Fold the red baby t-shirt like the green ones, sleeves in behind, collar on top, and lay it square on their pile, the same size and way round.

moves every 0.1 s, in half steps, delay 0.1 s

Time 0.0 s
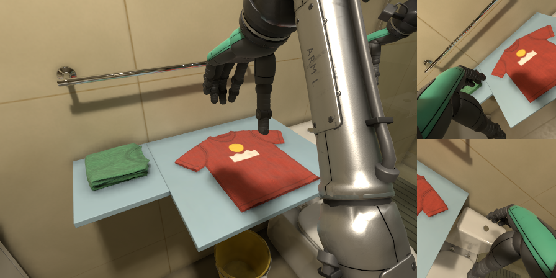C533 R606551420500600499464500593096t515488623i521606624m504606625r487607622l472604602e692540397 L514539339500600500535500406096t515512623i521394624m504394625r487393622l472396602e531551259

hold
B501503501
B504511502
R498500499 L498500499 B507522504
B511533505
B514543507
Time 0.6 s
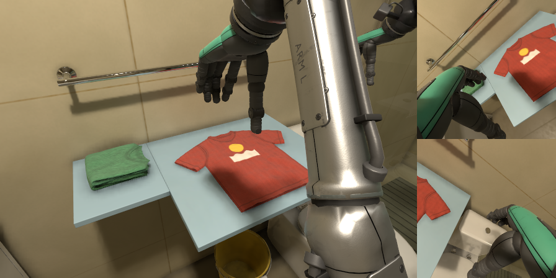C533 R598551419499600499463500593096t515488623i521606624m504606625r487607622l472604602e683540397 L506538337499600500536500407096t515512623i521394624m504394625r487393622l472396602e524551257

B517552509
B519558510
B521563511
B522565511
B522566512
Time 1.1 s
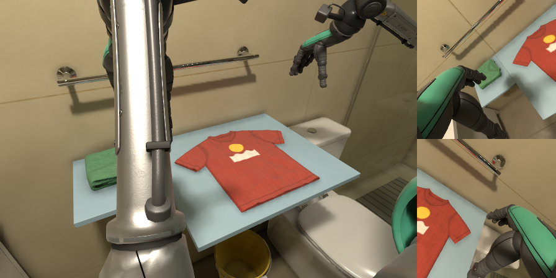C533 R561551415500600499459500591096t515488623i521606624m504606625r487607622l472604602e648540396 L472539330500600500539500408096t515512623i521394624m504394625r487393622l472396602e493551251

B521564511
B520561511
B518555510
B516548509
B513539506
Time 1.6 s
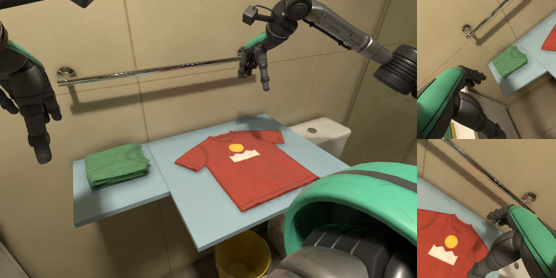C533 R521551409500600499456501590096t515488623i521606624m504606625r487607622l472604602e612540394 L436539321500600500543500409096t515512623i521394624m504394625r487393622l472396602e463551243

B510530505
B506518503
B502508502
hold
hold
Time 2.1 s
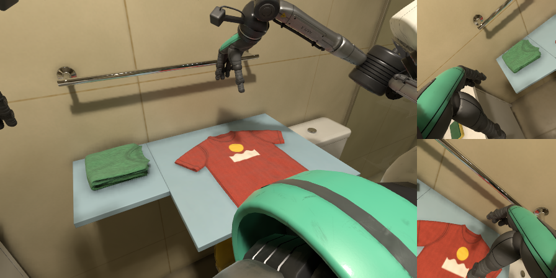C533 R513551408500600499455501589096t515488623i521606624m504606625r487607622l472604602e602540393 L429539319500600500543500410096t515512623i521394624m504394625r487393622l472396602e455551240

hold
hold
L496504501r500501500
R501504496500498500500i500499500m500499500r500499500 L499508504500502500500i500501500m500501500
R507508490500494500500t500502501i500498501m500497500r500497500l500498501 L504516509t500498501i500502501m500503500r500503500l500502501
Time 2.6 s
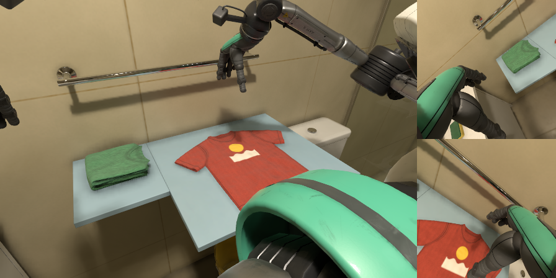C533 R514552408500600499454501589096t515488623i521605624m504606625r487606622l472604602e602540393 L429540319500600500543500409096t515512623i521395624m504394625r487394622l472396602e455551240

R509514482500490500500t500507502i500496501 L505530518500504500500t500493502i500504501
R509520476500486500500t500502501i500496501l500499501 L505544526500508500500t500498501i500504501l500501501
R511528470500482500500t500503501i500496501m500499500r500497500l500498501 L505558535500510500500t500497501i500504501m500501500r500503500l500502501
R512532466500478500500t500512502i500493501m500496500r500494500l500496502 L506564539500512500500t500488502i500507501m500504500r500506500l500505502
R515534463500478500500t500502500i500498500m500498500r500498500l500499501 L508564544500514500500t500498500i500502500m500502500r500502500l500501501
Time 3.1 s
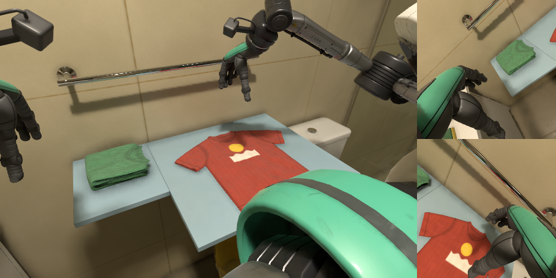C533 R516558401500600500443500582091t515494625i521599626m504603625r488601622l472599605e608545395 L431552326500600499536499407092t515506625i521401626m504398625r488399622l472401605e456554239

R515534463500478500500t500502499i500497499m500495500r500495500l500498501 L510560546502514501500t500498499i500503499m500505500r500505500l500502501
R514532464500478500500t500499499i500498499m500495500r500496500l500498501 L514554547502516501500t500501498i500502499m500505500r500505500l500501500
R512530466500476500500t500503500i500496500m500495500r500495500l500496502 L516548548502518501500t500497500i500504500m500505500l500504502
R512530464498474499500t500505500i500495500m500495500r500495500l500496502 L525544553499522502500t500495500i500505500m500505500r500505500l500503501
R512532464498474499500t500507500i500495500m500493500r500495500l500496502 L531542559499524504500t500494500i500505500m500505500r500505500l500503501
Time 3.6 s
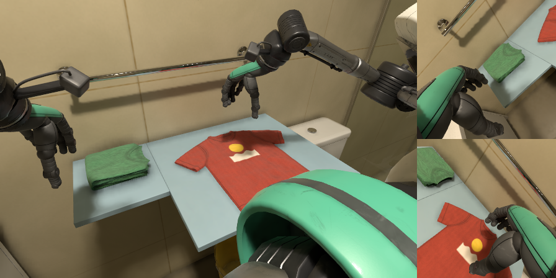C533 R520566392500600500427500568080t515499625i521593625m504596625r488594622l472594607e614551396 L435566339500600500521500402080t515501625i521407625m504405625r488406622l473407608e455553241

R513532462500474500500t500503500i500495500m500495500r500495500l500496502 L541540568501530504500i500505500m500505500r500505500l500504501
R513534462500472500500t500505500i500495500m500493500r500495500l500496501 L547538571501534504500t500495500i500505500m500507500r500505500l500506501
R513534462500470500500i500495500m500495500r500495500l500495501 L552538575500536506500t500495500i500505500m500505500r500505500l500506501
R512532464498472499500t500506500i500495500m500495500r500495500l500495500 L553534577502536507500t500495500i500505500m500505500r500505500l500506500
R512530466498474499500t500503500i500495500m500495500r500495500l500495500 L553532577502536507500t500495500i500505500m500505500r500505500
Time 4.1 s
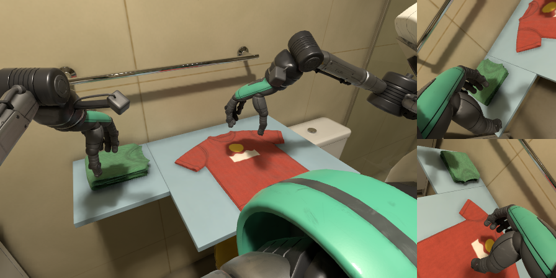C533 R523575382500600500412500548064t515507625i521585625m504586625r488586622l472586609e621557396 L447576357495600500492500400064t515492624i521415625m504413625r488414622l473415609e450547252

R509530467500474500500t500505500i500495500m500495500r500495500l500496500 L554528575502536507500t500495500i500505500m500505500r500505500l500503500
R509530467500474500500i500495500m500495500r500495500l500497500 L554524575502536507500t500495500i500505500m500505500r500505500e492456566
R509528469500476500500i500495500m500495500r500495500l500496500e512524495 L552520575504536507500t500496500i500505500m500505500r500505500l500503500e495456571
R508526471498478499500t500503500m500495500r500496500 L553516577505536505500t500496500m500505500r500504500e499460577
R509526474500478500500t500504500i500497500m500496500r500496500l500497500 L556518580503538505500t500492500i500504500m500502500r500504500l500503500e505460587
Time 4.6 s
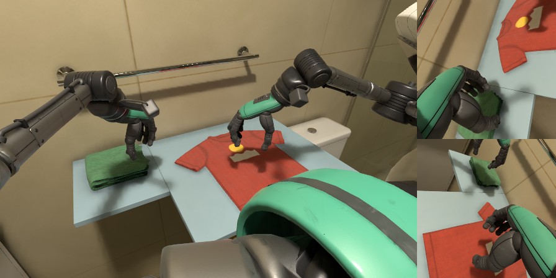C533 R525582374500600500404500528052t515512625i521578625m504579625r488579622l472580609e624563395 L460583377490599504461500408050t515486624i521422625m504421625r488421622l473420609e448536270

R507524475500478500500t500504500m500497500 L556516582505538505500t501478496i500511498m500506499e510464590
R507524475500480500500t500504500i500498500m500498500r500497500l500498500 L556514580507538506500t500498500i500502500m500503500r500502500l500502500e516468590
R507524475500480500500t500505500i500497500 L557514578505538505500t500497500i500503500m500504500e523472589
R506524477500480500500t500512498i500493499m500496499 L554514575505534505500t499509502i500496501m500501501r500501500e525484588
R506522479498482499500t500502500i500499500m500499500 L553514571505532504500l500501500e525496580
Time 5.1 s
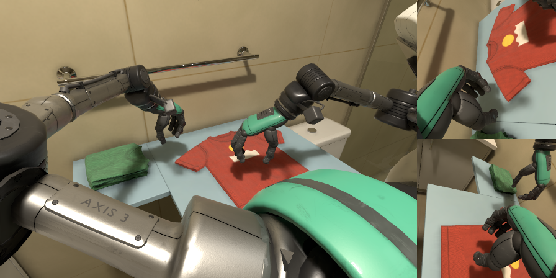C533 R527589367500600500400500508036t515522624i521572625m504574625r488575622l472577609e627566394 L476587399487598512431499428037t515478624i521427625m504426625r488424622l473422609e453529294

R505522481498484499500 L548516565506528502500e523512573
R505518483500486500500t500496501 L543514560505524504500
R504518485500488500500 L541518553505522504500
R504518487500488500500 L542520551505520504500
R504520485500488500500 L537524546504516501500e522532548
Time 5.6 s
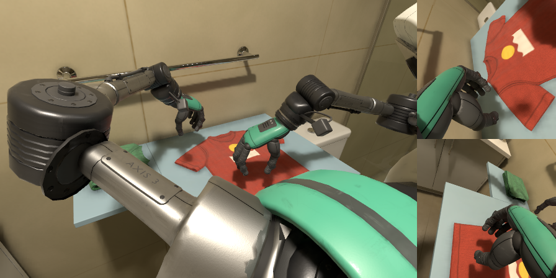C533 R528594363500600500400500496040t515519625i521574625m504574625r488575622l472577609e629569393 L487592415488598518417500444040t515481625i521426625m504426626r488425622l473423609e460532311

R506520487500488500500 L525514530504510501500e512526530
R503516488500490500500 L509504511
R502512492 L501502498
R501502496500498500500
hold
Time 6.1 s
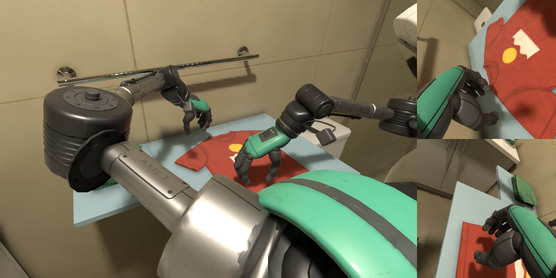C533 R529597361500600500400500490040t515519625i521574625m504574625r488575622l472577609e630571393 L489594417488597520416500446040t515481625i521426625m504426626r488425622l473423609e461536315

hold
hold
hold
L498498491
L495496482
L491492466498500499500
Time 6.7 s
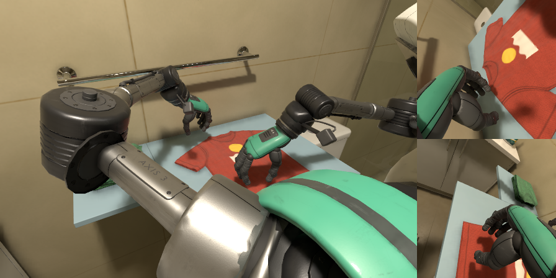C533 R529597361500600500400500490040t515519625i521574625m504574625r488575622l472577609e630571393 L489594415488597520416500446040t515481625i521426625m504426626r488425622l473423609e460535313

L489490451
Re500498500 L485488436497502497500e474478443
L482488422497502497500e475476435
L481486412495500496500e474482424
L479484405495500496500e476482414
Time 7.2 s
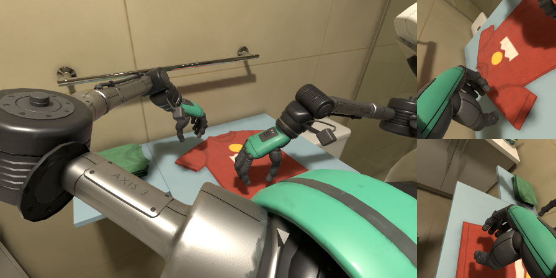C533 R529597361500600500400500490040t515519625i521574625m504574625r488575622l472577609e630571392 L485591398490598518415501447040t515481625i521426625m504426626r488425622l473423609e454531298

L477484398493500496500e478490407
L475482395493500496500e481500403
L474484393492500498500e483518398
L474484393492500498500
L473484395492502498500
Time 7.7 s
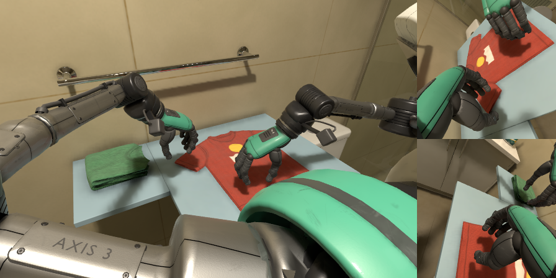C533 R529597361500600500400500490040t515519625i521574625m504574625r488575622l472577609e630571392 L478587371492599513415500447040t515481625i521426625m504426626r488425622l473423609e449533272

L474484399493502496500
L478486409
L480488417494500498500
L483490429494500498500
L484490439494500498500
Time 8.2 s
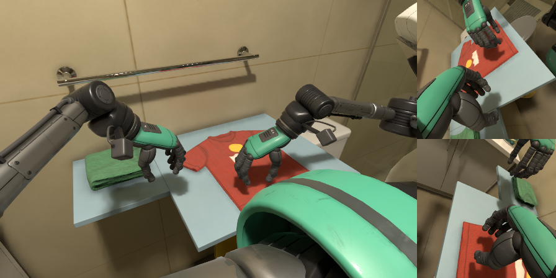C533 R529597361500600500400500490040t515519625i521574625m504574625r488575622l472577609e630571392 L473583349495599510415501447040t515481625i521426625m504426626r488425622l473423609e450546252

L487492457
L491494473
hold
hold
L500500500498500499500
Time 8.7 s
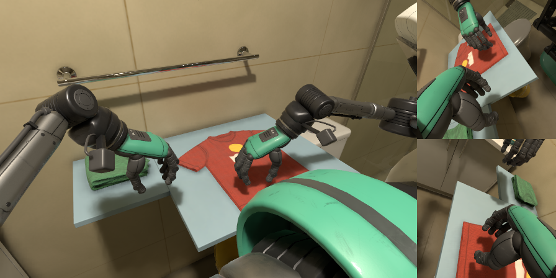C533 R529597361500600500400500490040t515519625i521574625m504574625r488575622l472577609e630571392 L471582342495600508415500447040t515481625i521426625m504426626r488425622l473423609e452551247

hold
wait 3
L498500499500498500500
L493500496500496500500
L489500495500496500500
L485500494500494500500
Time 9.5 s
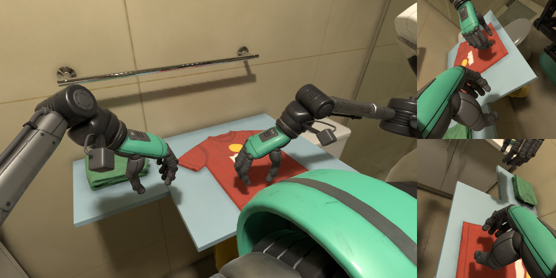C533 R529597361500600500400500490040t515519625i521574625m504574625r488575622l472577609e630571392 L470582342495600508416500446040t515481625i521426625m504426626r488425622l473423609e452552246

L481502493500492500500
Re502500501 L479504494502492501500e505526491
L479504494502490499500e505534497
L482504497502490499500e504538499
L484508498501492496500e504536501
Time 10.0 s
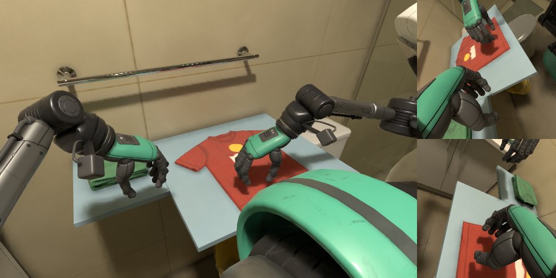C533 R529597361500600500400500490040t515519625i521574625m504574625r488575622l472577609e630571392 L465583340496600508420501440040t515481625i521426625m504426626r488425622l473423609e453558244

L489508503501494496500e502538507
L493510509501496496500e501544517
L500510516503498497500e500544521
L506508522503500497500e499540527
R500500500 L513506527503502497500e498542537
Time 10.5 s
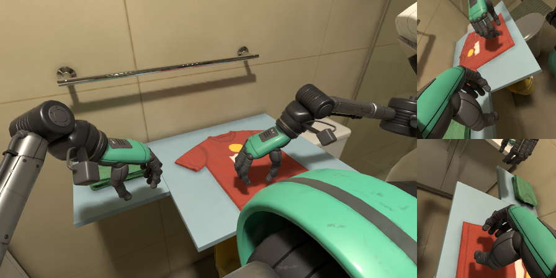C533 R529597361500600500400500490040t515519625i521574625m504574625r488575622l472577609e630571392 L464586342499600510423505437040t515481625i521426625m504426626r488425622l473423609e453569249

L518500532503504497500e496536543
L523500538502506499500e495530548
L527496539501508502500e495526555
L530492540501510504500
L533490538501510504500
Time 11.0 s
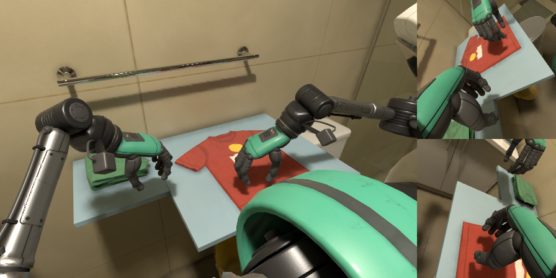C533 R529597361500600500400500490040t515519625i521574625m504574625r488575622l472577609e630571393 L469586351500599511420506441040t515481625i521426625m504426626r488425622l473423609e452576262

L532490536501510504500
L528488533502508507500
L525488528502508507500e496496538
L523488523500508506500e495492532
L518490517501506504500e497492526
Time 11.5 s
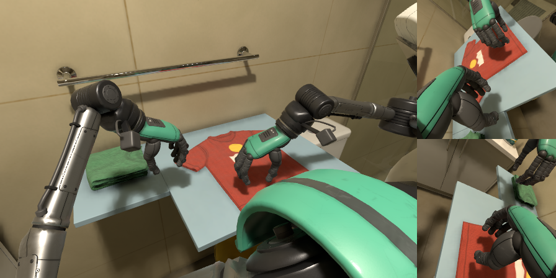C533 R529597361500600500400500490040t515519625i521574625m504574625r488575622l472577609e630571393 L476584360495599512415502448040t515481625i521426625m504426626r488425622l473423609e451576273

L513492512501504504500
L507496506
hold
hold
L504500509
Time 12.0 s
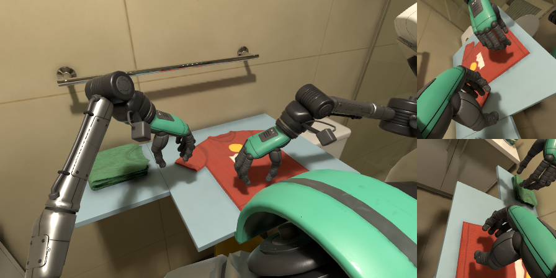C533 R529597361500600500400500490040t515519625i521574625m504574625r488575622l472577609e630571393 L478582362493599512414500450040t515481625i521426625m504426626r488425622l473423609e451576276

L507502519502502501500
L513506535502504501500
R502502499 L515508550502504501500
L521510566504504501500
R502502499 L523512575506504502500
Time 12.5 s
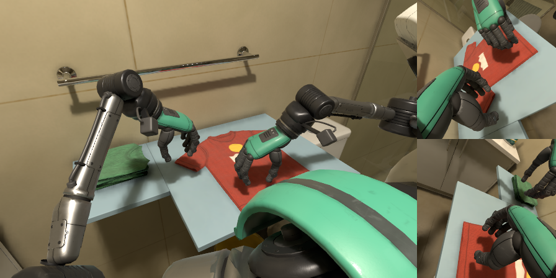C533 R529598361500600500400500490040t515519625i521574625m504574625r488575622l472577609e630571392 L481584372493599514412500452040t515481625i521426625m504426626r488425622l473423609e453579287

R501502498 L527516582506504502500
R503504497 L528516587506504502500
R503504497 L530518587506504502500
R502504499499498502500 L530518587506504502500
R501504498 L529518583506502502500
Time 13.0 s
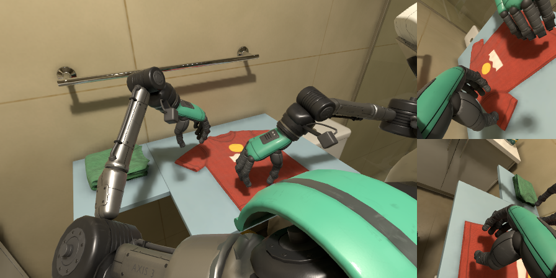C533 R530599360500600500401500490040t515519625i521574625m504574625r488575622l472577609e631572392 L488589395492598518410501455040t515481625i521426625m504426626r488425622l473423609e460580306

R503504497 L526518576508502502500
L523520567
R502504499 L521520560506500502500
R501508498 L520520555506500500500
R503510497 L521522552
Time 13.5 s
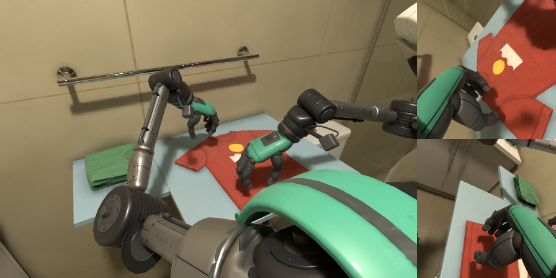C533 R530600360499600500401499489040t515519625i521574625m504574625r488575622l472577609e632572392 L494594412492597522410502456040t515481625i521426625m504426626r488425622l473423609e468579318

R503512497 L519524549504500501500
R502514499 L517526544506500502500
R502516499 L513524535
R502514499 L509524527
R501514498501500502500 L507522519
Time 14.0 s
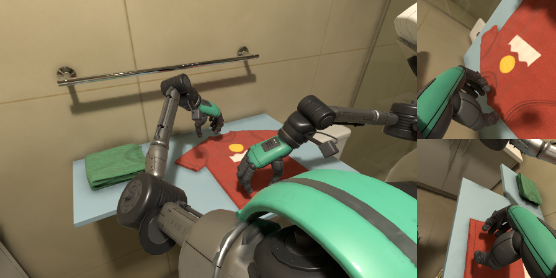C533 R531604360499600500401499489040t515519625i521574625m504574625r488575622l472577609e633574391 L498600423491597524410503457040t515481625i521426625m504426626r488425622l473423609e475578325

R501514498 L503524511
R503514497 L502524507
R502512499 L501524504
R501508498 L501518504
R500504500 L499512502
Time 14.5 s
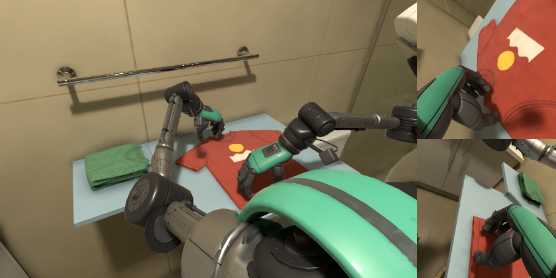C533 R531607359498600500401498489040t515519625i521574625m504574625r488575622l472577609e634575390 L499606425491597525410503457040t515481625i521426625m504426626r488425622l473423609e477580325

hold
L500502500
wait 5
L502498499
hold
hold
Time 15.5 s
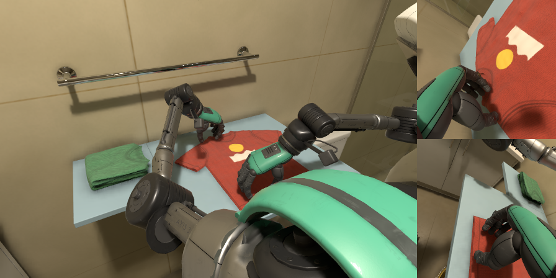C533 R531607359498600500401498489040t515519625i521574625m504574625r488575622l472577609e635575390 L499607425491596525410503457040t515481625i521426625m504426626r488425622l473423609e477580325

R501500498
hold
L500500500
R500502500 L500502500
R500506500 L499506502
R502506501 L499506502
R502506501 L499506502
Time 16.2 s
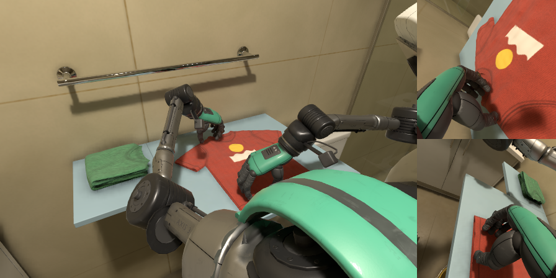C533 R531608359498600500401498489040t515519625i521574625m504574625r488575622l472577609e635576390 L499608426491597525410503456040t515481625i521426625m504426626r488425622l473423609e477581326

R501506498 L500506500
R501508498 L500506500
R500506500 L499506502
R500506500 L499506502
R500506500 L499506502
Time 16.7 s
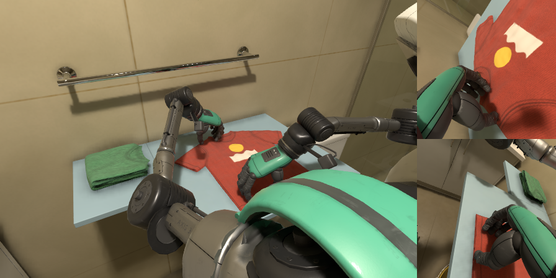C533 R531610359498600500401498489040t515519625i521574625m504574625r488575622l472577609e635576390 L499610426491596525410503457040t515481625i521426625m504426626r488425622l473423609e477581326

R500506500 L500506500
R500506500 L500506500
R500506500 L499506502
R500506500 L499506502
R500506500 L499506502
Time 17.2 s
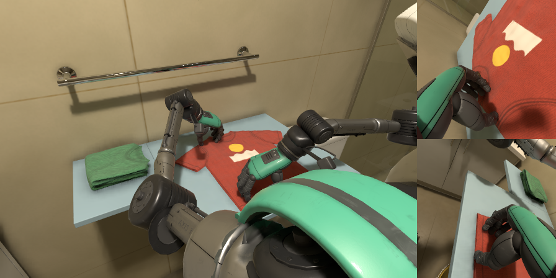C533 R531611359498600500401498489040t515519625i521574625m504574625r488575622l472577609e635577389 L499611426491596525410503457041t515481625i521426625m504426626r488425622l473423609e478581326

Rt500500499
L499506502
hold
R500506500
Lt501499499
Rt500501501i500501500 L498508501
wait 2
Li501499500
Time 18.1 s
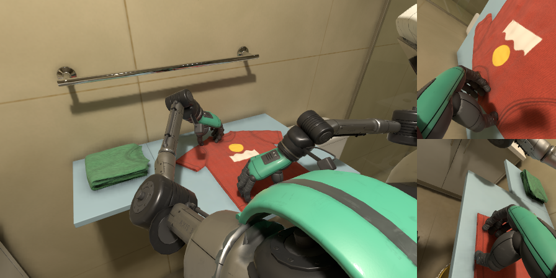C533 R531611359498600500401499489040t515519624i521575625m504574625r488575622l472577609e635577389 L499611426491596525410503457040t515481624i521426625m504426626r488425622l473423609e478581326

Rt501504500i500498500m500499500r500495500l500495500 Li501500500m500501499r500504500l500504500
Rt501513498i500494499m500497499r500494500l500494500 Lt501491499i500505499m500504499r500507500l500506500
Rt502521495i500489498m500494499l500494500 Lt502481497i500510499m500506499
R499504502t502521495i500489498m500494499r500496500l500496500 Lt502475494i499514497m500507498l500503500
Rt502516495i500491498m500494499r500496500l500496500 Lt503474492i499515497m500509498r500504500l500504500
R500504500t500504500i500495500m500496500r500495500l500496500 Lt501487496i500510498r500505500l500506500
